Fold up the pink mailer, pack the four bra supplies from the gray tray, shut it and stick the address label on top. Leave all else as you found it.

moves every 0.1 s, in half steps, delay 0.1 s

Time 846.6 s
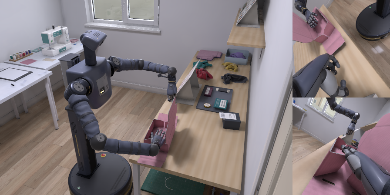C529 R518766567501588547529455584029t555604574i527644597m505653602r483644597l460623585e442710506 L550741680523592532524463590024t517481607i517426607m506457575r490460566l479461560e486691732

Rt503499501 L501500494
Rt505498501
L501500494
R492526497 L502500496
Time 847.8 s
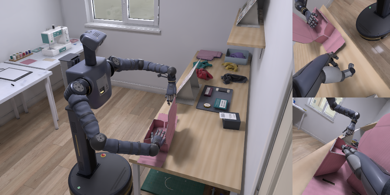C529 R518766567501588547529455584029t555604575i527644597m505653602r483644597l460623585e442710506 L550741679523592532524463590036t566442602i520375611m504407627r487434615l476453590e486691731

Lt486476485i503493493r499466480l494459485
Lt491491494m500495495r500489490l500484488
Lt495498500m500498498r500496496l502492493
L504508498t497499501
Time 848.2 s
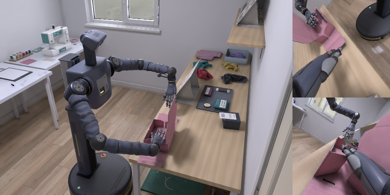C529 R518766566501588547529454584030t556604575i527644597m505653602r483644597l460623585e442710506 L550741679523592532524463590030t559397574i526357598m504348603r483357600l459382590e486691731

L504548498
L502590498t499500500
L502588496
L501562494
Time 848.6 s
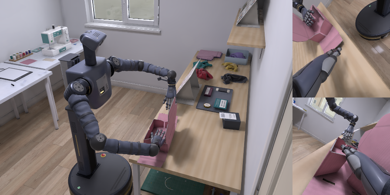C529 R518766566501588547529454584029t556604575i527644597m505653602r483644597l460623585e442710506 L550751679523592532524463590030t556396575i526356597m504346602r483356598l460377586e486695731

L498540482492500501500
L494528468482500504500
L490526449475500507500
L484528433473500507500e501524488
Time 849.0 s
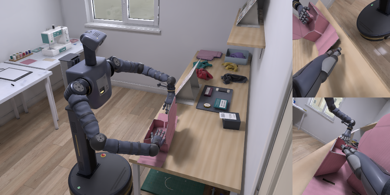C529 R518766566501588547529454584030t556604575i527644597m505653602r483644597l460623585e442710506 L549761675521594526524469592030t555396574i526356597m504346602r483356598l460377586e485699729

Rt502499501 L485524435475500507500e501522488
L490518447479502506500
Rt502499501 L494514460479500506500
L494508466477500507500
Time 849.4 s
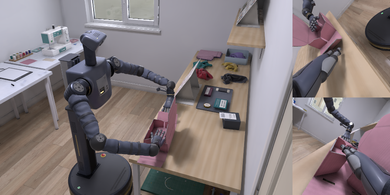C529 R518766566501588547529454584030t557603574i527644597m505653602r483644597l460623585e442710506 L545767662517598508526488596029t555396574i526356597m504347602r483356598l460377586e485704726

L494488468484500504500
Rt501499501 L492470467
Rt499500501 L492460461
L491460457m500495495r499497497
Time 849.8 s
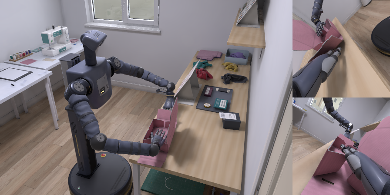C529 R519766566502588547529454584030t558603574i527644597m505653602r483644597l460623585e442710506 L543764655514599497525500597028t555396574i526356597m505350606r483357600l460377586e485706725

L491468457m499495494
L491476457r499498498
Rt502498501 L491484455m499500500r501500500
L493490457m500495493r501501501
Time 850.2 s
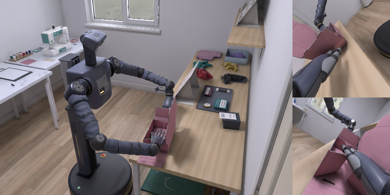C529 R518766567502588547529455584029t554605574i527644597m505653602r483644597l460623585e442710506 L541757646514599497525500597029t555396574i526356597m504349605r482354596l460377586e487706723

L502498496
Rt504498501 L515506545m500494491
Rt505498501 L522500570m500495492
L520486568m500495492
